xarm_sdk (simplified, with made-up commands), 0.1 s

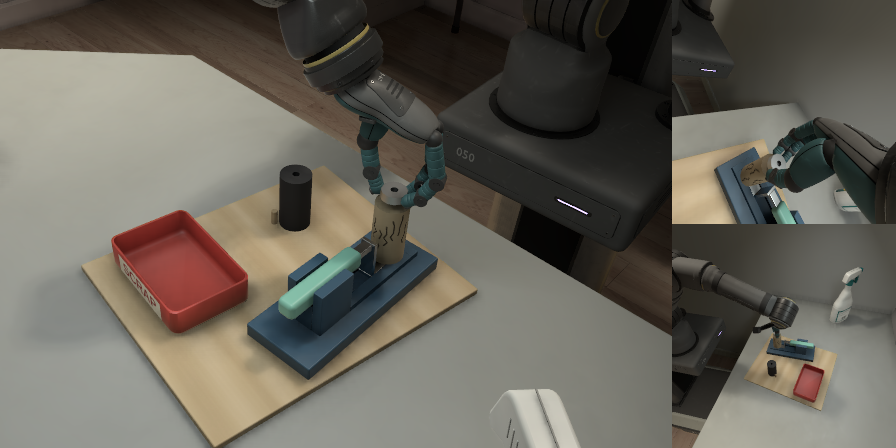R 479 42 871, 0 0 -100, -33 94 -1, 17, tips 12 23 105, 20 52 105, 5 53 105. Camera 918 315 1259, -61 -46 -65, -65 76 6
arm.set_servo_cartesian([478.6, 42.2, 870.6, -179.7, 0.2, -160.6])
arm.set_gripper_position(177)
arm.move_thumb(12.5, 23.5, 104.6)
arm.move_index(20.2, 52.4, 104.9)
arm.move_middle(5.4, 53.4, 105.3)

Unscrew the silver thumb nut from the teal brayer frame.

arm.set_servo_cartesian([477.8, 42.3, 870.3, -179.7, -0.1, -157.1])
arm.set_gripper_position(188)
arm.move_thumb(12.5, 22.4, 104.6)
arm.move_index(20.2, 53.3, 104.9)
arm.move_middle(4.4, 53.9, 105.3)
